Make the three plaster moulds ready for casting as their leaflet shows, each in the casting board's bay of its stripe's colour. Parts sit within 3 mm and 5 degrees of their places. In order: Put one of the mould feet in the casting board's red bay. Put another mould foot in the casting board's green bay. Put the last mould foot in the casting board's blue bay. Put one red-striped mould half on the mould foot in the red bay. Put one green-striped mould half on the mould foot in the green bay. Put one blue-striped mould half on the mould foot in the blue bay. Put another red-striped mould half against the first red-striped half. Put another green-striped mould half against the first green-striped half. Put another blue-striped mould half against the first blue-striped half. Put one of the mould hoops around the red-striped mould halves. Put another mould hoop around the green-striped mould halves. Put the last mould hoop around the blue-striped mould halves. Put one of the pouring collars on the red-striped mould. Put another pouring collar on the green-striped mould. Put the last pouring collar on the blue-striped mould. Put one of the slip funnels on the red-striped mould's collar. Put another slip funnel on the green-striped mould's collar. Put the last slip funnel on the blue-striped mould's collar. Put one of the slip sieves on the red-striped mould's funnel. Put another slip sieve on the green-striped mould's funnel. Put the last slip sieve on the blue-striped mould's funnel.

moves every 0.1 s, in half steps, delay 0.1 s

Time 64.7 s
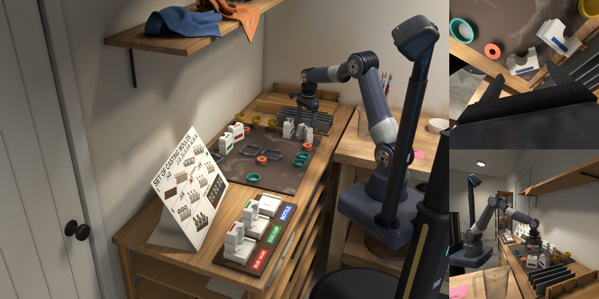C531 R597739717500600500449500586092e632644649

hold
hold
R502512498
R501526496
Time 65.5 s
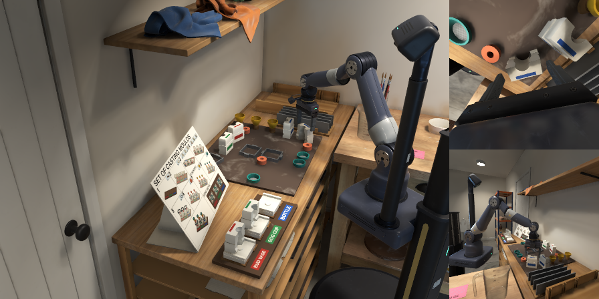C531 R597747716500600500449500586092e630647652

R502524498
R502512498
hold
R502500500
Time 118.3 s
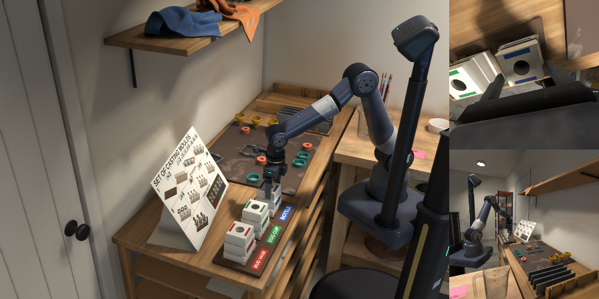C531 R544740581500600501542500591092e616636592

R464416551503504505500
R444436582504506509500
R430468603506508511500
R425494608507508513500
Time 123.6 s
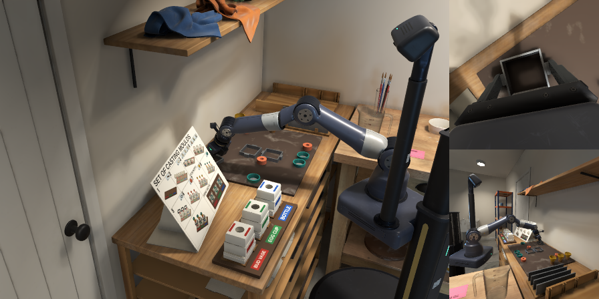C531 R482763669464588530565500576098e578682626

R504456499
R507424492
R512406481
R527400455500498500500
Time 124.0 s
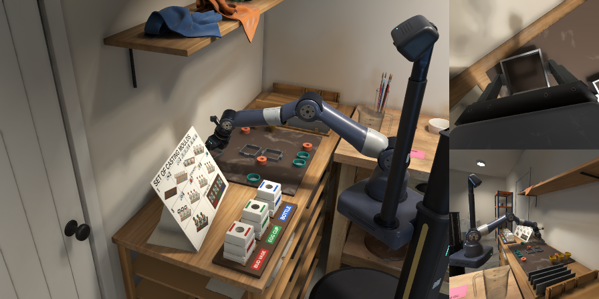C531 R483749668464588530565500576098e582674624

R545412431
R561430413500496500500
R572450407500494500500
R579464403500494498500
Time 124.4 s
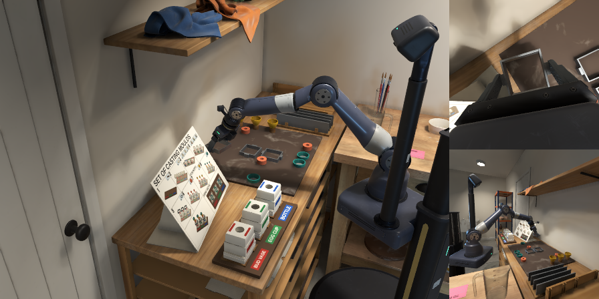C531 R495734650463588529562500578098e594654614

R579474401500496498500
R578482395500494498500
R575488394500494500500
R571492391498494500500
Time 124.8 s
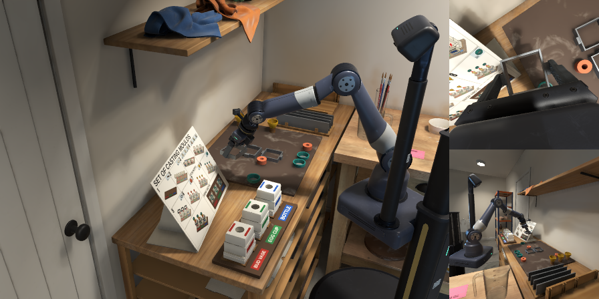C531 R511730628462588528559500581098e608640604

R564494386498492498500
R553496382500492498500
R543498376500492500500
R528500375498490500500
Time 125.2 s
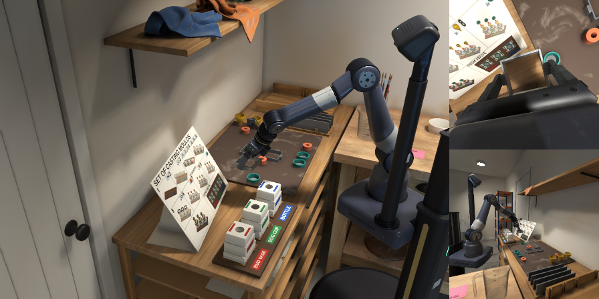C531 R522729603460588526554500584098e618635595

R516498374498490498500
R501498373498492498500
R491498371500492500500
R481500373500492500500
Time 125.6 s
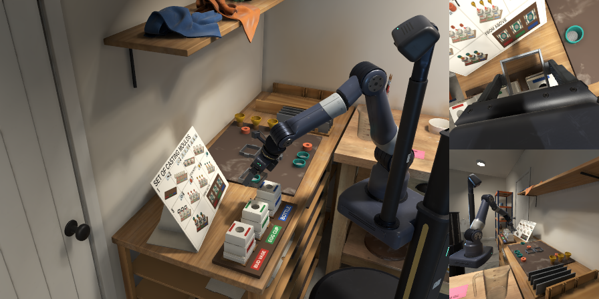C531 R523729575459588523549499587098e617637585

R475500374498492500500
R471500375498494500500
R470500380498494500500
R469504382498494500500
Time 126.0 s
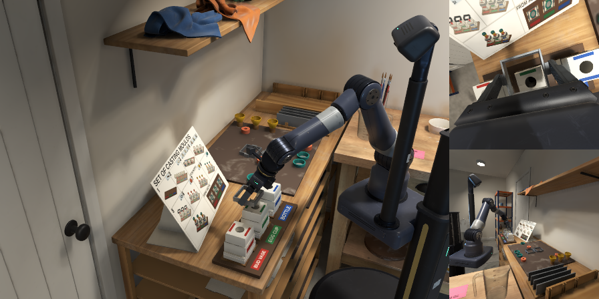C531 R516729548459589521545500589098e609645573

R471506385500494502500
R479508400500496502500
R484510417498496500500
R492512444
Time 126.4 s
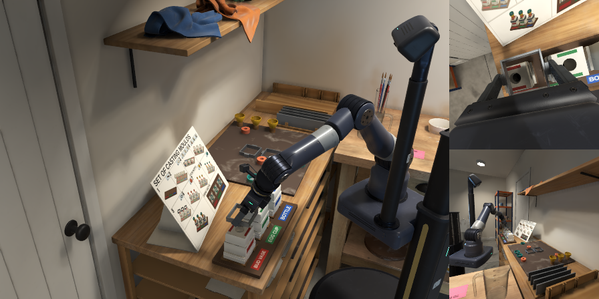C531 R511731526458589520542500591098e603656560

R497514466
R501508484
R501502496
hold
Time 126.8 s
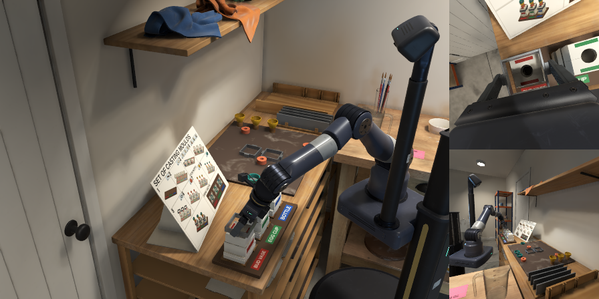C531 R510734521458589519541500591098e602659557

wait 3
R501498504
hold
R501498504
hold
hold
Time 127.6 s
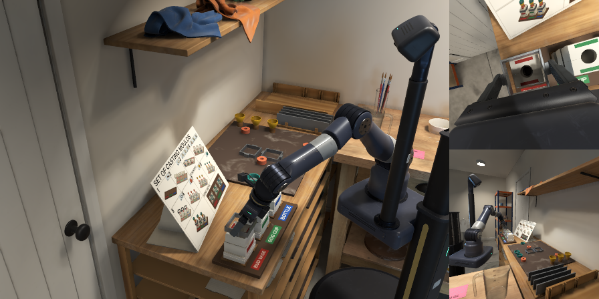C531 R510734521458589519541500591098e601659558

R499504506500500502500
R496510509
R497512507
R501512504
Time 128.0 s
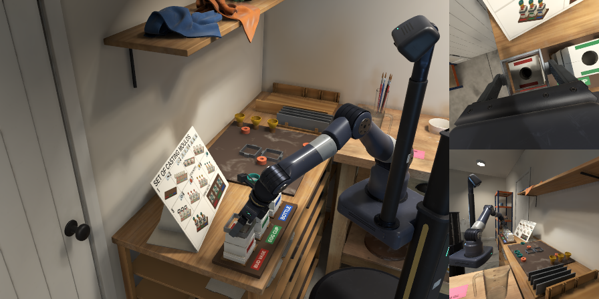C531 R509736522457588519541500591098e601660558

R502512502
R500514502
R500520502
R502526502
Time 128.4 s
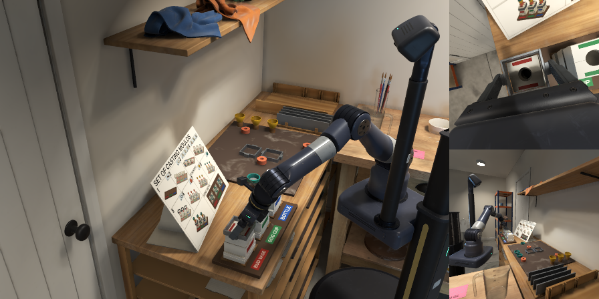C531 R509739522457588519541500591098e600661557

R502528502
R502526502
R502520502
R502512502
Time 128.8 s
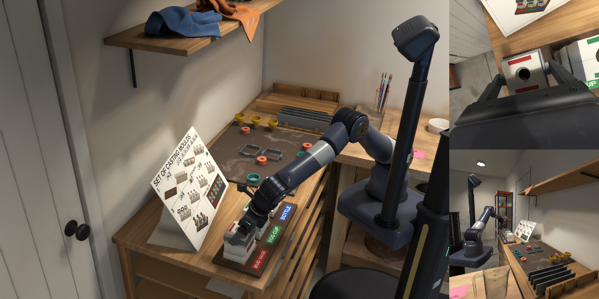C531 R509745522457588519541500591098e599663556

R502504502
hold
R500500502
hold
R500500502500500500512
hold
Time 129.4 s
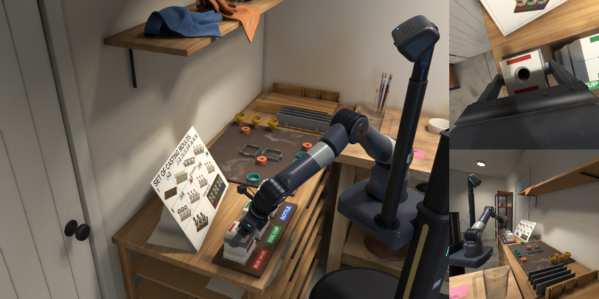C531 R509746522457588520541500591105e599663556

hold
hold
hold
hold
R502478502
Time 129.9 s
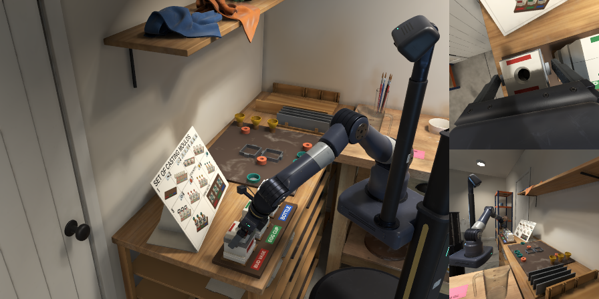C531 R509746522457588519541500591110e599663556

R503456505500502500500
R507434525500506500500
R513422550500510500500
R520436586500518500500
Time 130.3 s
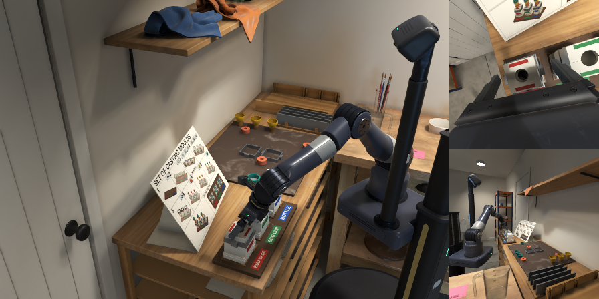C531 R511733528458588521545500589110e603656560

R527464615500526500500
R532488630500532500500
R534500632500536500500
R534506632500540500500
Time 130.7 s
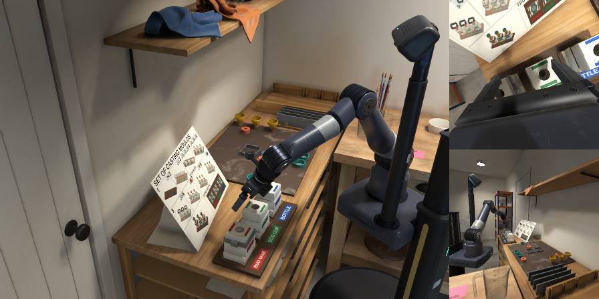C531 R517729554463588530564500577110e608646572

R534508632500542500500
R534508632502544500500
R537508633502546498500
R536508631500546498500
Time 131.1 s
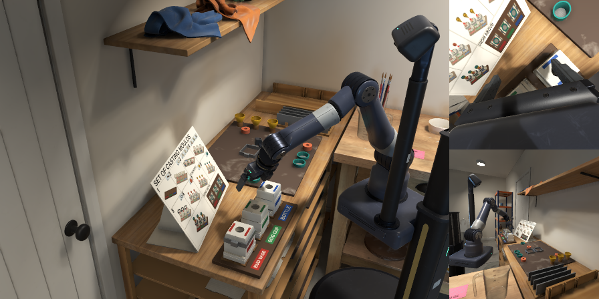C531 R525731582475588540585500553110e611641583

R536508631500546500500
R536508629500546500500
R538508629500546500500
R538508629502546500500
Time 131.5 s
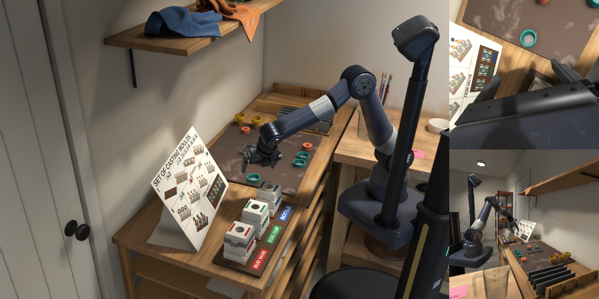C531 R533733610490589545598500520110e611639593

R537508627502544500500
R535510627500542500500
R536514629500540500500
R535518627502538500500
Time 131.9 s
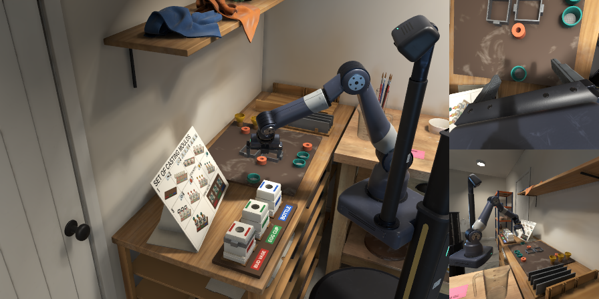C531 R541736637506589546599500488110e609640604

R537522625502536500500
R536532619500532500500
R532542612500526500500
R526548591502520502500
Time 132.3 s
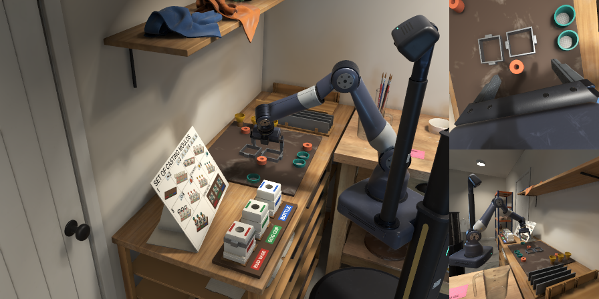C531 R548743663517589543594499465110e605644616

R518552566502514502500
R512548536
R506536517500502500500
R503518503
